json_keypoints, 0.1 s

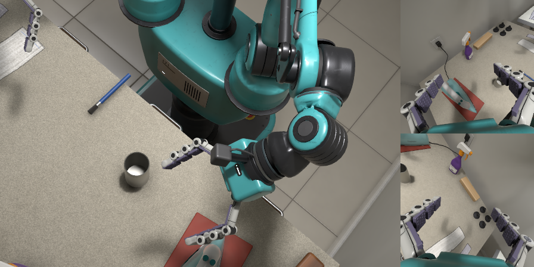R 459 -191 1164, 69 33 -64, 65 -68 34, 116. L 466 266 1222, 64 -40 -65, -53 -85 1, 116. Camera 649 363 2080, -32 -16 -93, -65 76 10
{"right": {"points": [376.3, -231.2, 1241.2, 414.9, -145.1, 1140.7, 503.1, -237.4, 1187.4]}, "left": {"points": [388.9, 314.3, 1299.9, 430.3, 208.1, 1222.3, 501.7, 323.8, 1221.1]}}

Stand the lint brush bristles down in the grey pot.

{"right": {"points": [376.0, -231.2, 1238.7, 414.7, -145.0, 1138.2, 502.9, -237.4, 1185.0]}, "left": {"points": [388.7, 314.4, 1297.4, 430.2, 208.1, 1219.8, 501.5, 323.9, 1218.6]}}
